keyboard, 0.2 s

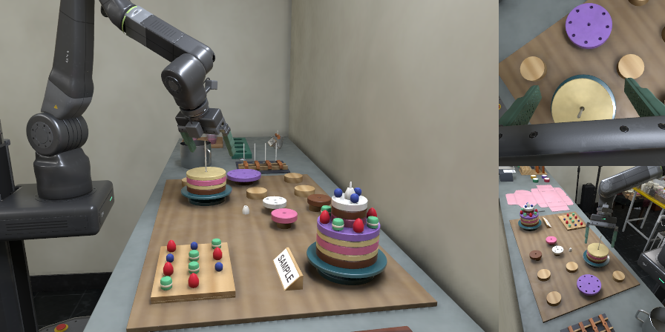R -101 212 998, 22 85 48, 91 0 -42, 110. Base. Camera 357, 0 25 97, 100 0 0

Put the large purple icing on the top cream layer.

> d22 r7 w36
